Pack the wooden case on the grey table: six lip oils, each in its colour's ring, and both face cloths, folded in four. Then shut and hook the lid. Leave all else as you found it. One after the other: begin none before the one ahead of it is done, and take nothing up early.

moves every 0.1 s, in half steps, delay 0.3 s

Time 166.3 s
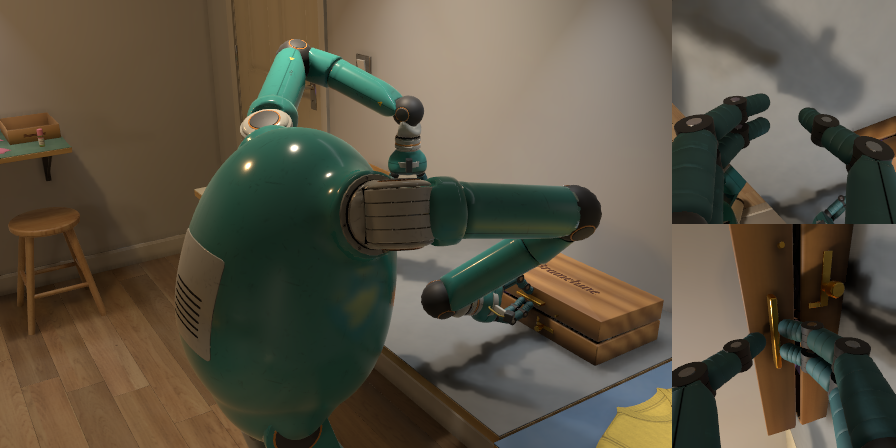C523 R593688582583530548475596485010t500476644i512503645m488503645e596620534 L539662656500600500600500501024t500521646i512480647m488480647e474578684

Rt500503501i500505501m500505501
R492498494t500501501i500515501m500515501
R477492483t500500501i500515501m500518501
R471490477489496495500i500516501m500516501
R480492477472488485500i500509501m500509501
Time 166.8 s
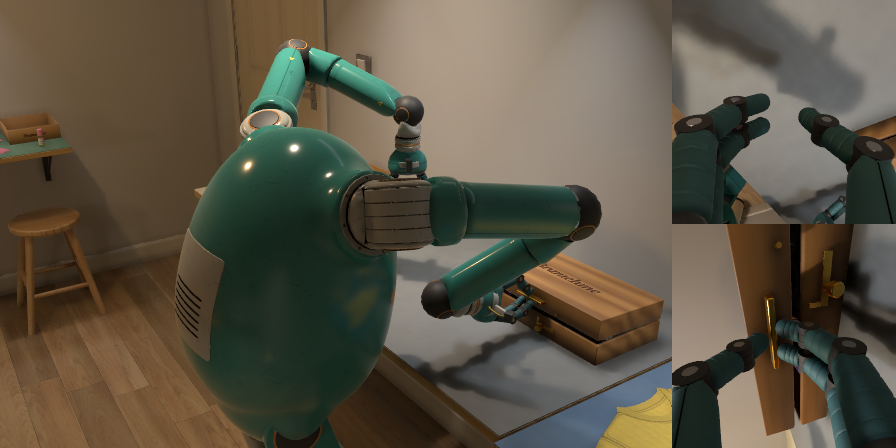C523 R593688582583530548475596485006t500479644i512502645m488502645e596620534 L539662656500600500600500501024t500521646i512480647m488480647e474578684

R492496479457482478500i500504500m500503500e497480516
R499498478450480474500e503488495
R502500477447480473500e508498477
R500502476445478472500e509502471
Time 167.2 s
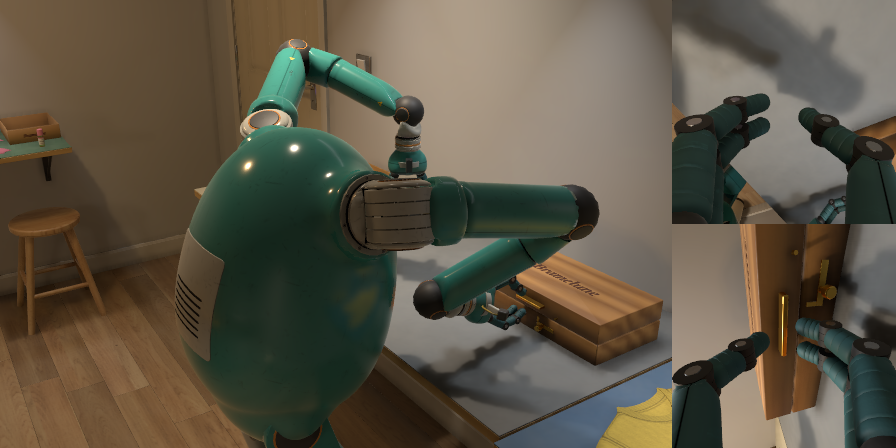C523 R589686578582530548481595474024t500479645i512519647m488520647e595620536 L539662656500600500600500501024t500521646i512480647m488480647e474578684

R500504480446478470500e508504473
R501504483446478470500e507506475
R500512487445478472500e507512475
R501520489447478473500e504518478
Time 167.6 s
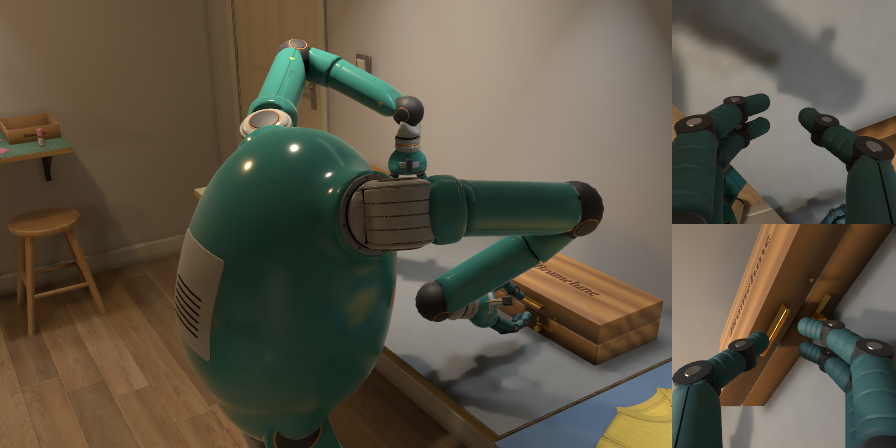C523 R589686573581533549506578438024t500479645i512520646m488520646e597619533 L539662656500600500600500501024t500521646i512480647m488480647e474578684

R502524492447478471500e502522481
R500530496445476472500e500528482
R498530499452480475500e498528486
R500522500465486481500e498522490
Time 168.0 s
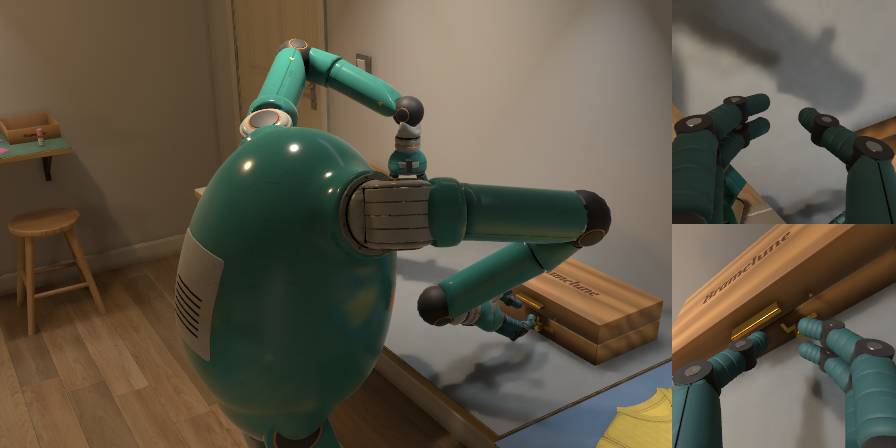C523 R589689570580536548532543415024t500479645i512520646m488520646e598621528 L539662656500600500600500501024t500521646i512480647m488480647e474578684

R499514502479490488500e499514493
R500508500491496496500
R500500500
hold
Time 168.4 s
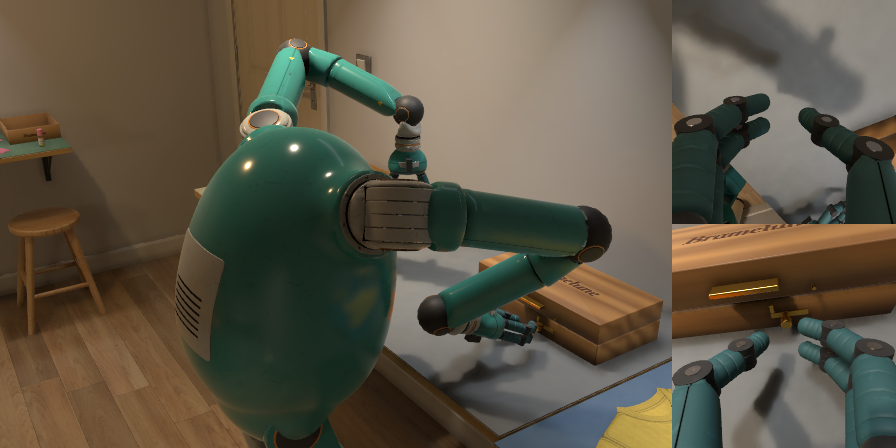C523 R589695569580538546548504413024t500479645i512520646m488520646e598627525 L539662656500600500600500501024t500521646i512480647m488480647e474578684

hold
R513506506e503504484
R524514514e504508469
R533516515e504510464
